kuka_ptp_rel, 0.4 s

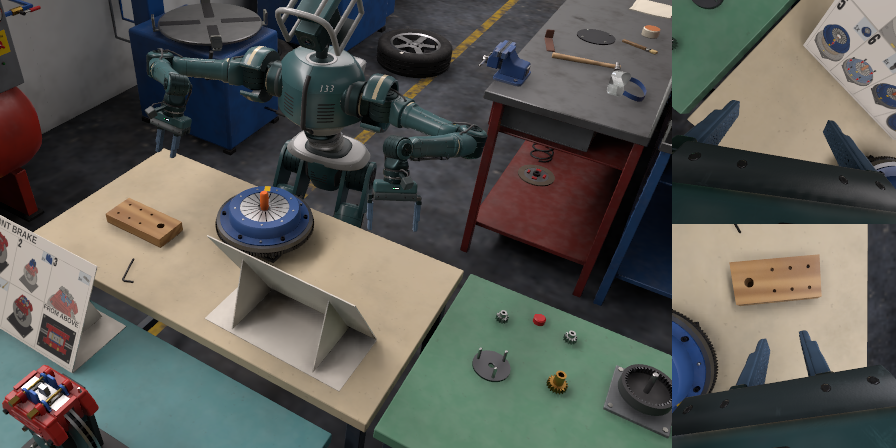R joints 96 69 -80 118 -98 97 47, 440 -326 214, 28 -12 -95, -2 -99 12, 40. L joints 89 76 -73 109 -106 91 54, 477 415 218, 39 17 -91, 40 -92 0, 110. Torso joints 399. Base. Camera 1747 732 1277, -72 -27 -63, -39 92 5

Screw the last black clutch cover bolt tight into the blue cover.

R: PTP_REL {A1 -1.85, A2 4.82, A3 1.02, A4 -4.99, A5 -4.58, A6 -4.46, A7 5.19}
